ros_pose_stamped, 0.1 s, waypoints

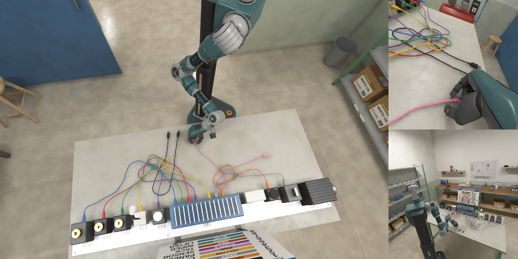R 93 -477 17, 15 -28 -95, -88 -47 0, 10, tips 15 29 124, 15 65 125, 6 44 73, -10 40 64, -21 38 57. Base. Camera 277 -820 1142, -19 34 -92, 86 51 1
pose: {position: {x: 0.0926, y: -0.4769, z: 0.0165}, orientation: {x: 0.848, y: -0.506, z: 0.136, w: 0.083}}
gripper: {position: 0.0101}
thumb: {thumb_x: 0.0152, thumb_y: 0.0292, thumb_z: 0.1242}
index: {index_x: 0.0152, index_y: 0.0649, index_z: 0.1251}
middle: {middle_x: 0.0064, middle_y: 0.0438, middle_z: 0.0734}
ring: {ring_x: -0.0099, ring_y: 0.0400, ring_z: 0.0638}
little: {little_x: -0.0212, little_y: 0.0385, little_z: 0.0575}
base: {forward: 0.0000, left: 0.0000, turn_left: 0.000}

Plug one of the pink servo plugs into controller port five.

pose: {position: {x: 0.0916, y: -0.4752, z: 0.0225}, orientation: {x: 0.848, y: -0.506, z: 0.136, w: 0.083}}
gripper: {position: 0.0147}
thumb: {thumb_x: 0.0155, thumb_y: 0.0255, thumb_z: 0.1238}
index: {index_x: 0.0145, index_y: 0.0667, index_z: 0.1251}
middle: {middle_x: 0.0063, middle_y: 0.0439, middle_z: 0.0738}
ring: {ring_x: -0.0099, ring_y: 0.0401, ring_z: 0.0662}
little: {little_x: -0.0210, little_y: 0.0387, little_z: 0.0588}
base: {forward: 0.0002, left: -0.0002, turn_left: 0.001}
